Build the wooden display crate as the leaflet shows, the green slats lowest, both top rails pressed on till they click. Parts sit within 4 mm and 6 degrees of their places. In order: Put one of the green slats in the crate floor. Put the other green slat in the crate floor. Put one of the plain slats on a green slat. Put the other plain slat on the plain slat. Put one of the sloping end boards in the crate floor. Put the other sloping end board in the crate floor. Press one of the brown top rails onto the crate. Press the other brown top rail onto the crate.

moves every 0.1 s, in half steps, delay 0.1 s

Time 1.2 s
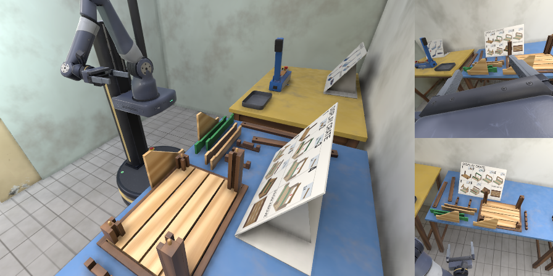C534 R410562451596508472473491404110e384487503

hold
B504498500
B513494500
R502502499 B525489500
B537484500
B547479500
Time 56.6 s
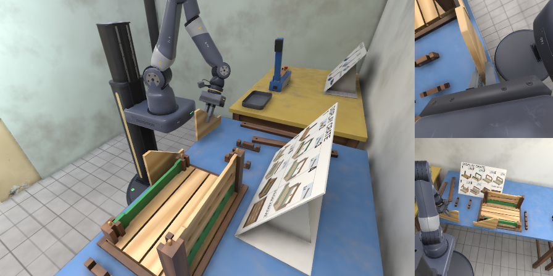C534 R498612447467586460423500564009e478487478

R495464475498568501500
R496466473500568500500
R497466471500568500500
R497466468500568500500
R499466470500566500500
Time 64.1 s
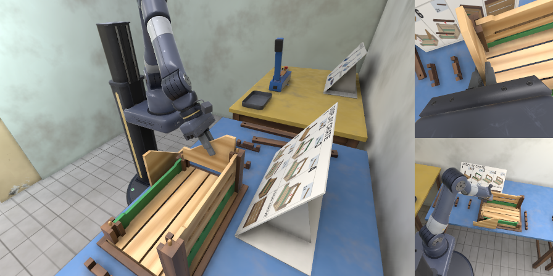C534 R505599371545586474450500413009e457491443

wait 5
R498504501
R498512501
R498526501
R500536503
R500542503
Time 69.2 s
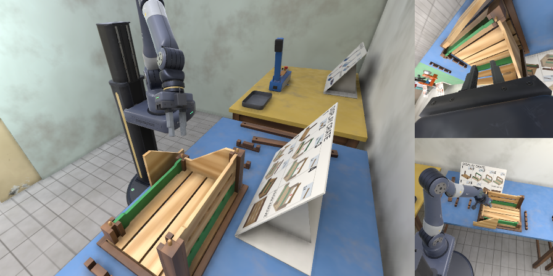C534 R476586376506585447574532559030e448481467

R472508507500448547500
R474508506501450546500
R474510506502450547500
R475510507504450546500
R475510507507450546500
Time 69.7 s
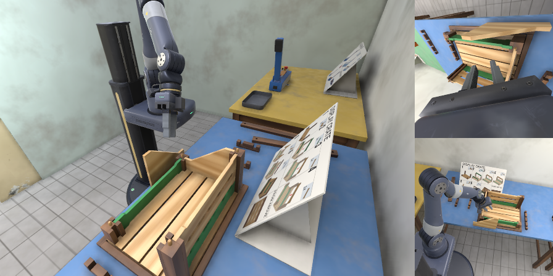C534 R469588378494584447518553582030e449481467

R477512506508450545500
R477514506511450545500
R477514506513450544500
R478514505513450544500
R479516506515450544500
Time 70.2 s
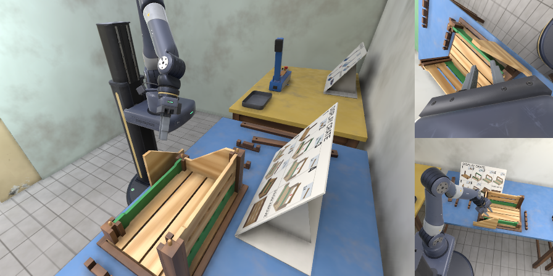C534 R463591379483584449457541581030e449482465

R482520507517450543500
R484520505519452539500
R488522504519456536500
R491518502514468527500
R497512500508478516500
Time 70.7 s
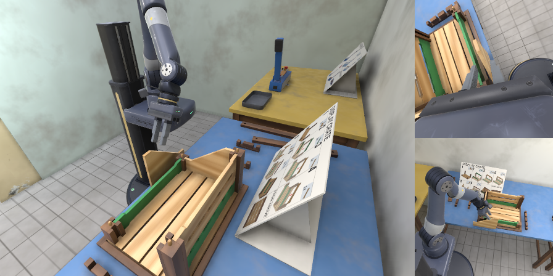C534 R459597381474584453417506556030e451483460

R500506500504490507500
hold
hold
hold
R500518500
R502538499
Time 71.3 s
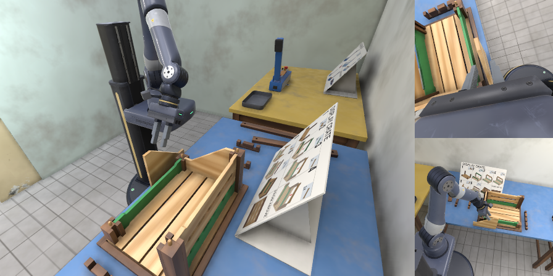C534 R458598381472584453414500550030e452484459

R503554500
R501560502
R501560502500498500500
R500550500500498500494
R500536500
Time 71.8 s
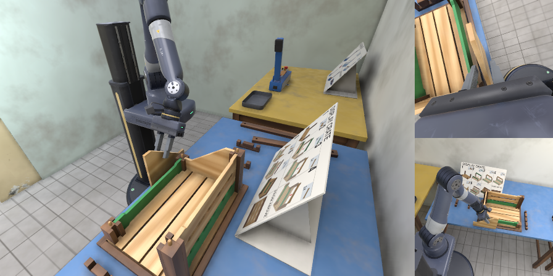C534 R459611381473584453414500550030e457489448

R500522500
R500510500
hold
hold
R500500500500500500476
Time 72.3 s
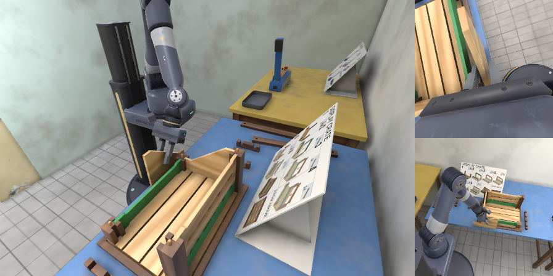C534 R459616381473584453413500550024e459492443

hold
hold
hold
hold
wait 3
R497478503500508500500
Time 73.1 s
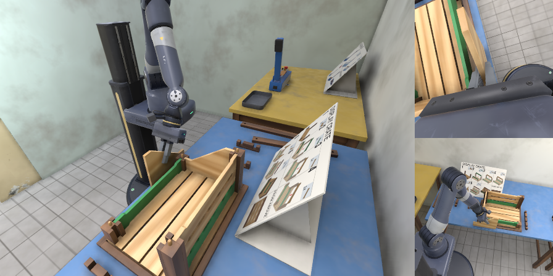C534 R459616381473584453413500550010e459492443

R495454509500518500500
R487440531499536498500
R477436555500554500500
R472440567500562500500
R472444567500566500500
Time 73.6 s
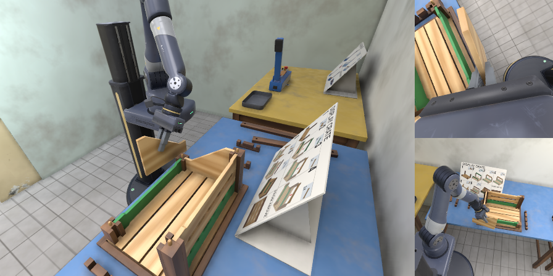C534 R456604387462584461429501570009e456486454

R474450560501568502500
R478454552501568502500
R483454545501570502500
R488456536501570502500
R492460525501570502500
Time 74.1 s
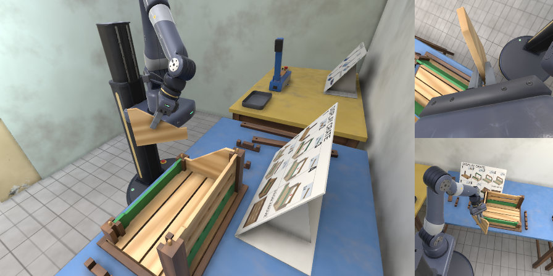C534 R450590402447584491484500599009e453483462

R494462515500570500500
R498464507500570500500
R503466497501568502500
R508468488501568502500
R512470483500570500500
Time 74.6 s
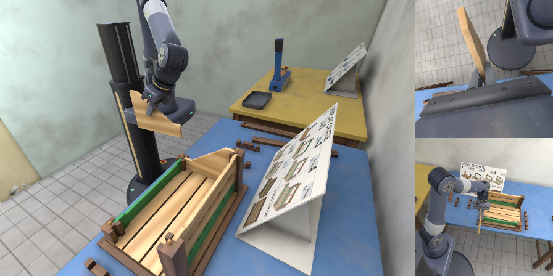C534 R449580406452584526547500588009e451484457

R514474476500568500500
R516474469500568500500
R518476462500568500500
R520478458500566500500
R524478450500566500500
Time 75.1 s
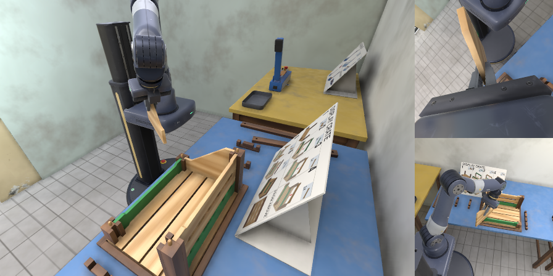C534 R453572399478584549591500541009e449489445

R525478446500568500500
R526482443500568500500
R526484437500568500500
R528486433500566500500
R528488430500566500500
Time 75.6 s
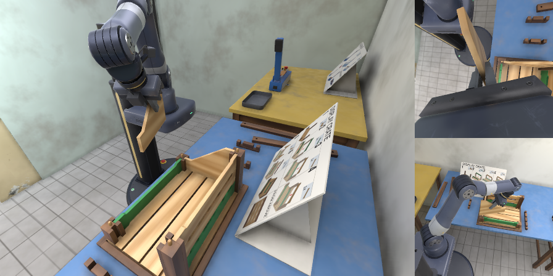C534 R460566383512584553598500478009e445496434

R527490426500568500500
R528490423500568500500
R528492420497568500500
R528494420497566500500
R528496418497568500500
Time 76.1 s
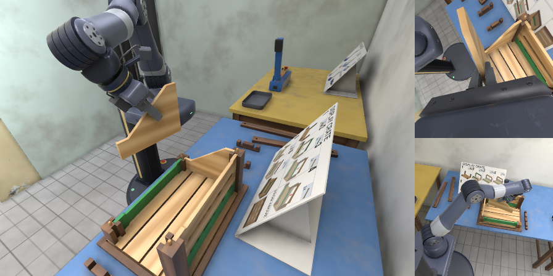C534 R468563363541584537567500426009e442502426

R525498417498570501500
R524502419498568501500
R522506420497568500500
R520508424497570500500
R517512429498570501500
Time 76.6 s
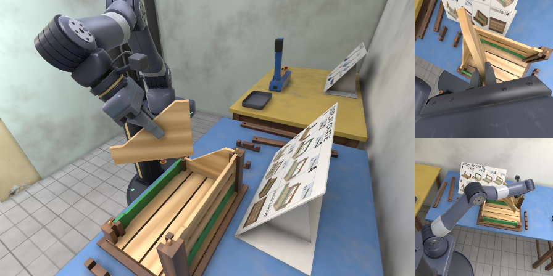C534 R475563341554584506510500400009e441505422

R513518440498566501500
R509522454498560501500
R504520473498544501500
R501516489498528501500
R500508497
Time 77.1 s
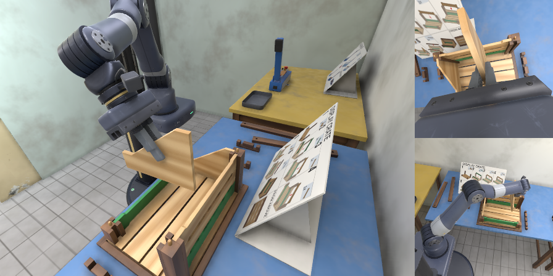C534 R478567327549584476455501411009e444503424

R501502502498504501500
hold
hold
R498502501 B500499500
B500491500
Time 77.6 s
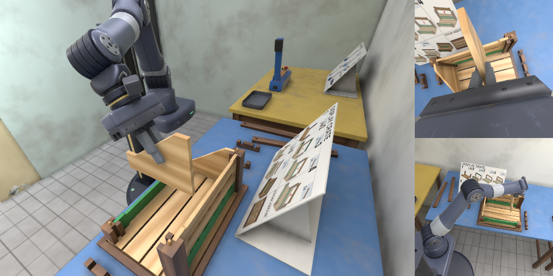C534 R478568326547584472450500414009e444502425

B501476500
B501461500
B501453500
B501454500
B501462500
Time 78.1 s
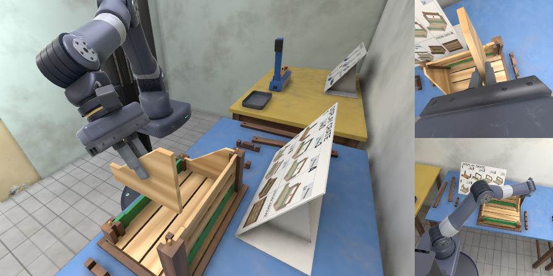C534 R471569314547584473450500414009e437502413

B500476500
hold
hold
hold
hold
